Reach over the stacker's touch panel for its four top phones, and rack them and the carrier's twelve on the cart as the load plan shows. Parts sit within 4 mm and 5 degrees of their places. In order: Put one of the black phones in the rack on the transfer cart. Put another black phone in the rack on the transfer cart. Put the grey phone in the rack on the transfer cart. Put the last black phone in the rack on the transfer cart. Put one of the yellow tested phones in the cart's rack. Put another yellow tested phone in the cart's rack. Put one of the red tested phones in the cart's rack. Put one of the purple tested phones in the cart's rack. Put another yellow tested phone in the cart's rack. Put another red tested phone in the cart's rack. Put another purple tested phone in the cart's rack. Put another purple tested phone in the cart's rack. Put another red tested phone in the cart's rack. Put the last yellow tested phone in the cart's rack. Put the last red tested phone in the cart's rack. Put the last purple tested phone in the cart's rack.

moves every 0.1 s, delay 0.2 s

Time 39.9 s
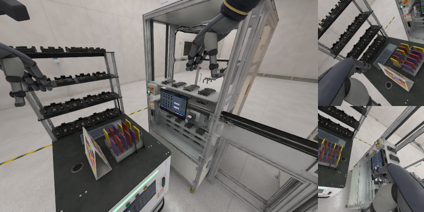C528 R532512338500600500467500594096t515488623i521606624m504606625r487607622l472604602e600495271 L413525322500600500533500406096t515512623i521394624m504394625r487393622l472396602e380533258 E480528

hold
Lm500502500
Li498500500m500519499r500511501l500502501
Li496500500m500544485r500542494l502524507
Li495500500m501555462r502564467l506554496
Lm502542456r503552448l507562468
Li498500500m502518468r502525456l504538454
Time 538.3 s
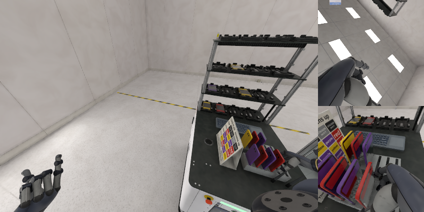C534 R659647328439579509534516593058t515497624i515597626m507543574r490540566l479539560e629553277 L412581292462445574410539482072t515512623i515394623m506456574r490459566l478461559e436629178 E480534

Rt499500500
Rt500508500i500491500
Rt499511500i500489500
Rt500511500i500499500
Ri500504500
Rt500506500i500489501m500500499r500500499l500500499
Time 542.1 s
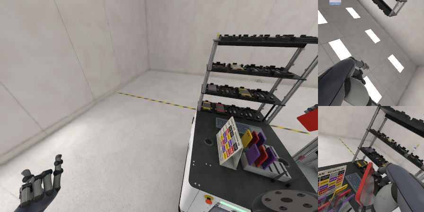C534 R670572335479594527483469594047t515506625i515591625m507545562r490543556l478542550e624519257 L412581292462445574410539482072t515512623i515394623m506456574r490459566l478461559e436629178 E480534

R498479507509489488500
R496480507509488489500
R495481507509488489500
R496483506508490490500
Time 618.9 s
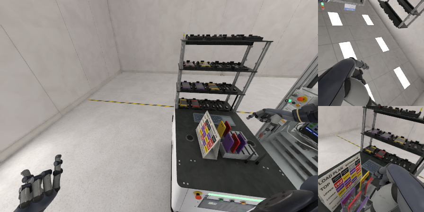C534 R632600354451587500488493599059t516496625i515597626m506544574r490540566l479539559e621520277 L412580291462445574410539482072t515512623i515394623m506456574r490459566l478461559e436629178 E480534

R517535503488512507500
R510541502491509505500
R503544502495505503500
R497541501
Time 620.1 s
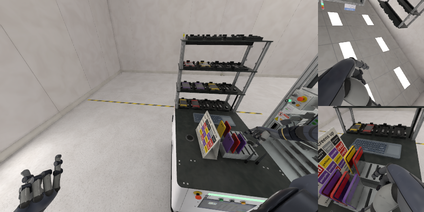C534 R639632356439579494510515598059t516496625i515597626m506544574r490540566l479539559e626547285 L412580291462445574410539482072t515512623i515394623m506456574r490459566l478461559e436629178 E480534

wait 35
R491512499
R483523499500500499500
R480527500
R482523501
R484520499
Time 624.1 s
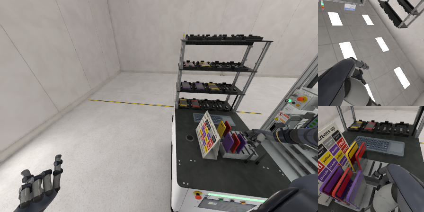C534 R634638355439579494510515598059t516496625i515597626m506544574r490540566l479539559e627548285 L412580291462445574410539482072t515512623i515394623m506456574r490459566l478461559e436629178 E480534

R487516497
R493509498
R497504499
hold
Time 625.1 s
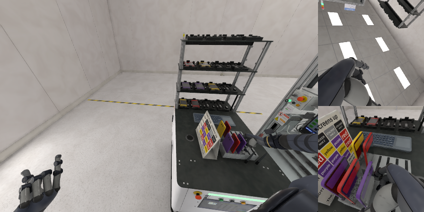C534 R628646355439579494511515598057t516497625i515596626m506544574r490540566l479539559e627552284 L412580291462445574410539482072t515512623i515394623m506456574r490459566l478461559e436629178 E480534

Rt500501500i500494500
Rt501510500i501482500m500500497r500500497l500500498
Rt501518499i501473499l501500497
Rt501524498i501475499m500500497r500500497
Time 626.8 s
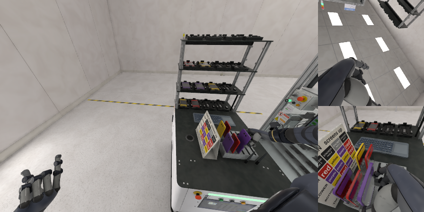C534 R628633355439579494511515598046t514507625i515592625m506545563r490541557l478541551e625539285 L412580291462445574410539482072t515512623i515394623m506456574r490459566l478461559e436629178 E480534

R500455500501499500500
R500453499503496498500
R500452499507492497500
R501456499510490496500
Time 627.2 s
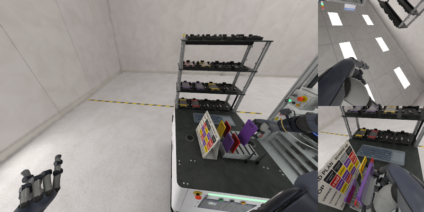C534 R628614355440580495510515598046t515507625i515592625m506545563r490543556l478542551e621525283 L412580291462445574410539482072t515512623i515394623m506456574r490459566l478461559e436629178 E480534

R501463499511488495500
R501469499512487494500
R501471499513487494500
R500472499513487495500
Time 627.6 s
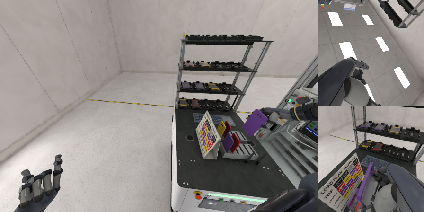C534 R628596355446584497497501600046t515507625i515592625m506545563r490543556l478542551e618516278 L412580291461445574410539482072t515512623i515394623m506456574r490459566l478461559e436629178 E480534

R499473499513487495500
R498474499513487494500
R498475500512487494500
R498476500512487494500
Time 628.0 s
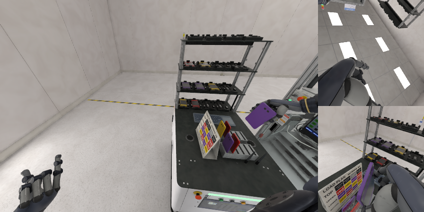C534 R629584355453588504477484596046t515507625i515592625m506545563r490543556l478542551e619514272 L412580291462445574410539482072t515512623i515394623m506456574r490459566l478461559e436629178 E480534

R498476500513487495500
R498477500513486495500
R497479500512486494500
R496480501512487494500
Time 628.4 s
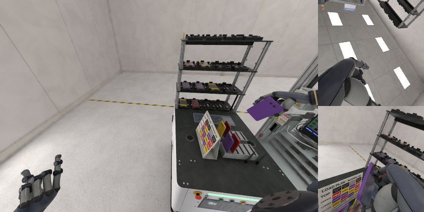C534 R628574355460591512457469585046t516507625i515592625m506545563r490543556l478542551e620513268 L412580291462445574410539482072t515512623i515394623m506456574r490459566l478461559e436629178 E480534

R496480501513487494500
R496481501513487495500
R496482501512487494500
R496484501511488495500
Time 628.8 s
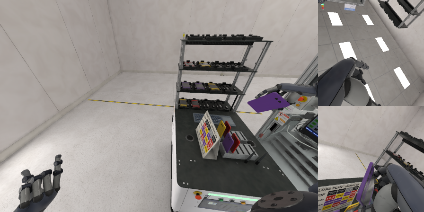C534 R627565356465591522439460568046t516507625i515592625m506545563r490543556l478542551e621515267 L412580291462445574410539482072t515512623i515394623m506456574r490459566l478461559e436629178 E480534

R496487501509490496500
R497492500506494497500
hold
hold
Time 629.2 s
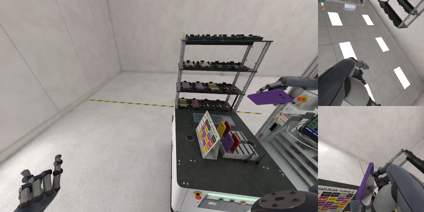C534 R626559357467589531425455549046t516507625i515592625m506545563r490543556l478542551e622517267 L412580291462445574410539482072t515512623i515394623m506456574r490459566l478461559e436629178 E480534

Rt500525498
hold
hold
B500500503
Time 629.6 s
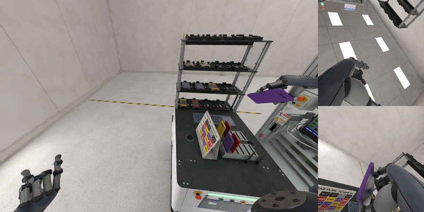C534 R625558357468589532423455546046t516507625i515592625m506545563r490543556l478542551e622517267 L412580291462445574410539482072t515512623i515394623m506456574r490459566l478461559e436629178 E480534

R500499500 B501500513
B503500527
R498499501 B504500541
R496500503 L497501501 B506500552
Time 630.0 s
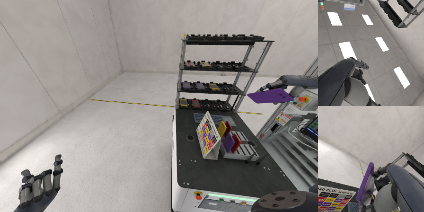C534 R626558357467589532424455547046t515507625i515592625m506545563r490543556l478542551e622517267 L412580292462445574410539482072t515512623i515394623m506456574r490459566l478461559e435629178 E480534

B507500562
B507500569
L499500499 B507501574
R499498499 B508501575
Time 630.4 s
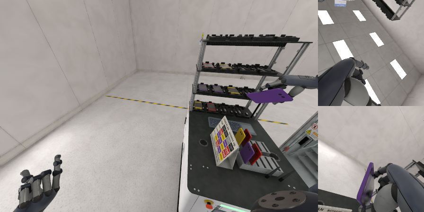C534 R625558357467589532424455547046t515507625i515592625m506545563r490543556l478542551e622517267 L411580291462445574410539482072t515512623i515394623m506456574r490459566l478461559e435629178 E480534

B508501574
B507501570
B507500564
B506500555
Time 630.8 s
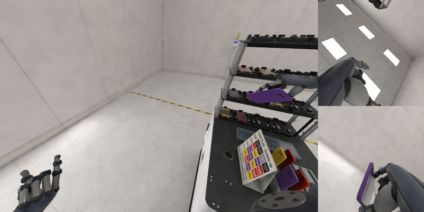C534 R625558357467589532424455547046t515507625i515592625m506545563r490543556l478542551e622517267 L411580291462445574410539482072t515512623i515394623m506456574r490459566l478461559e435629178 E480534

R501499498 B505500544
L501500499 B503500532
R502499498 B502500518
hold
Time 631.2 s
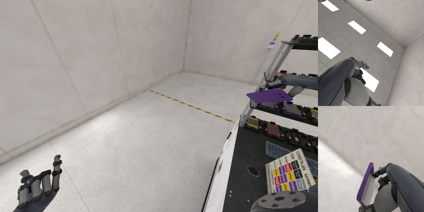C534 R625558357468589532424456547046t515507625i515592625m506545563r490543556l478542551e622517267 L412581291462445574410539482072t515512623i515394623m506456574r490459566l478461559e436629177 E480534

R502499497 L501499500
hold
hold
hold
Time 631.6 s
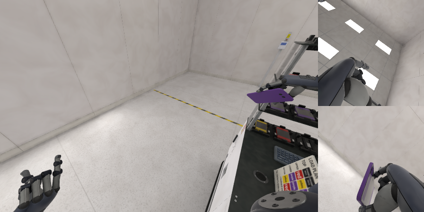C534 R626558357468589532424455547046t515507625i515592625m506545563r490543556l478542551e622517267 L412581291462445574410539482072t515512623i515394623m506456574r490459566l478461559e436629178 E480534

hold
hold
B502500498
B506500495
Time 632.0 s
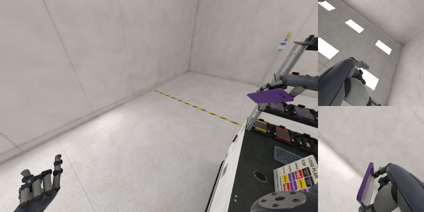C534 R626558357468589532424455547046t515507625i515592625m506545563r490543556l478542551e622517267 L412580292462445574410539482072t515512623i515394623m506456574r490459566l478461559e436629178 E480534

B512500489
B517500484
B523500479
R500500501 B528499475
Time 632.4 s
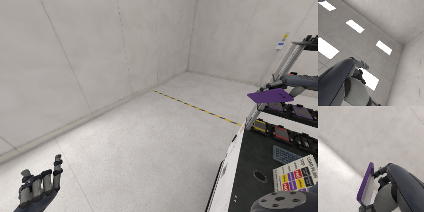C534 R626558357467589532424455547046t515507625i515592625m506545563r490543556l478542551e622517268 L412580292462445574410539482072t515512623i515394623m506456574r490459566l478461559e435629179 E480534

L500500501 B532499471
B536499468
L500500501 B541499464
B546498459
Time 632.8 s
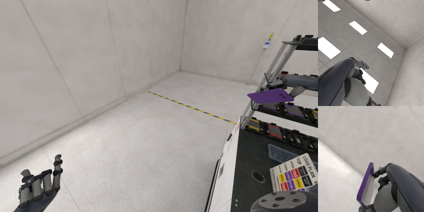C534 R626558357468589532424455547046t515507625i515592625m506545563r490543556l478542551e622517267 L412580292462445574410539482072t515512623i515394623m506456574r490459566l478461559e436629178 E480534

R500500501 B550498455
B554498453
B557497450
B560497445
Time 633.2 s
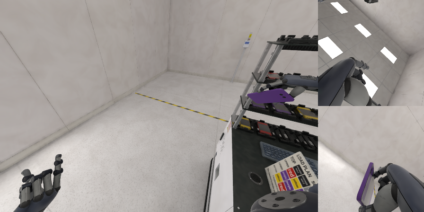C534 R626558357468589532424455547046t515507625i515592625m506545563r490543556l478542551e622517267 L412580292462445574410539482072t515512623i515394623m506456574r490459566l478461559e436629178 E480534

B563496444
B566496442
B569496440
L501500501 B571496439
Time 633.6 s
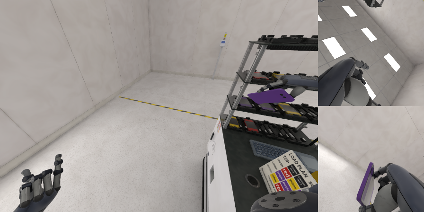C534 R626558357468589532424455547046t515507625i515592625m506545563r490543556l478542551e622517267 L412580292462445574410539482072t515512623i515394623m506456574r490459566l478461559e436629179 E480534

R501500500 B573496436
B574495434
B575495433
B575495434
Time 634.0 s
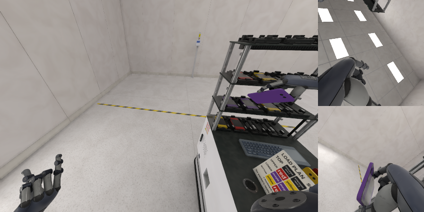C534 R626558356468589532424455547046t515507625i515592625m506545563r490543556l478542551e623517267 L412580292462445574410539482072t515512623i515394623m506456574r490459566l478461559e436629178 E480534

B575495435
B576495434
B576495434
B575495435
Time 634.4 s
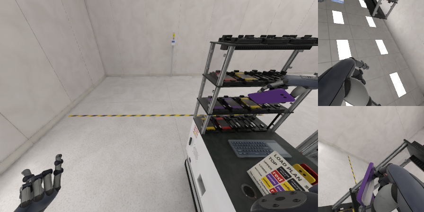C534 R626558356468589532424455547046t515507625i515592625m506545563r490543556l478542551e622517267 L412580292462445574410539482072t515512623i515394623m506456574r490459566l478461559e436629178 E480534

B573495436
B571495437
B570495439
B568496442
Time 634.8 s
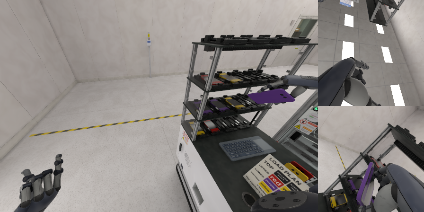C534 R626558356468589532424455547046t515507625i515592625m506545563r490543556l478542551e623517266 L412580292462445574410539482072t515512623i515394623m506456574r490459566l478461559e436629178 E480534

L500500500 B565496444
B562496445
R500499499 B560496448
B556497453
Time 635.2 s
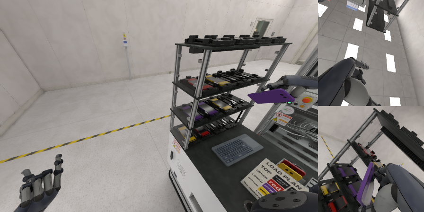C534 R626558356468589532424455547046t515507625i515592625m506545563r490543556l478542551e622517266 L412581292461445574410539482072t515512623i515394623m506456574r490459566l478461559e436629178 E480534

B552497456
B548497459
B544498463
B540498469
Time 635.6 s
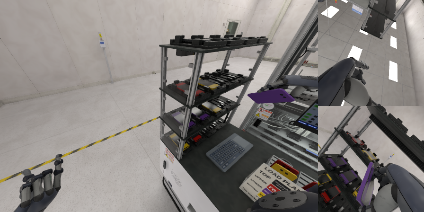C534 R626558356468589532424455547046t515507625i515592625m506545563r490543556l478542551e622517266 L412581292462445574410539482072t515512623i515394623m506456574r490459566l478461559e436629178 E480534

R500499499 B535499473
L500500498 B531499477
B526499481
B521499485
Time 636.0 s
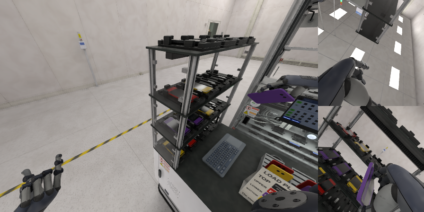C534 R626558356468589532424455547046t515507625i515592625m506545563r490543556l478542551e622517266 L412580292462445574410539482072t515512623i515394623m506456574r490459566l478461559e436629178 E480534

R500499499 L500499498 B515500490
B510500494
B505500496
hold
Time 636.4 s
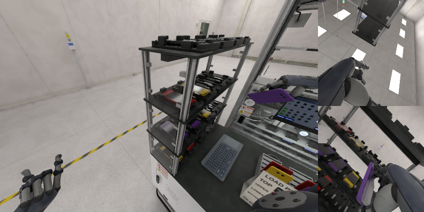C534 R626558357468589532424455547046t515507625i515592625m506545563r490543556l478542551e622517266 L412581292462445574410539482072t515512623i515394623m506456574r490459566l478461559e436629178 E480534

hold
hold
hold
hold
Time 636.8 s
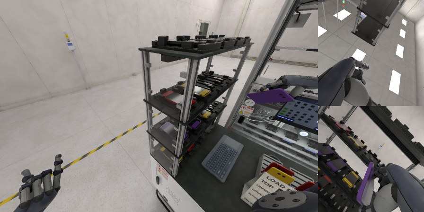C534 R626558357468589532424455547046t515507625i515592625m506545563r490543556l478542551e622517267 L412580292462445574410539482072t515512623i515394623m506456574r490459566l478461559e436629178 E480534

R499499500
hold
L499500499
hold
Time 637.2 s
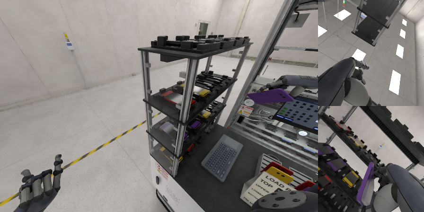C534 R626558357468589532424455547046t515507625i515592625m506545563r490543556l478542551e622517267 L412580292462445574410539482072t515512623i515394623m506456574r490459566l478461559e436629178 E480534

hold
L500500500
R499499500
R494496501503496498500
R489493502507492497500
